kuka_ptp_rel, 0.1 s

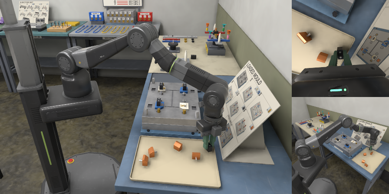R joints 43 75 34 0 71 -138, 545 -549 37, 0 0 -100, 100 8 0, 17. Torso joints 504. Base. Camera 104 -1207 687, 23 84 -49, 96 -28 -2

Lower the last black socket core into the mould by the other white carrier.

PTP_REL {A1 -0.61, A2 -2.55, A3 2.62, A4 0.00, A5 -0.12, A6 2.02}
GRIP(8.3)
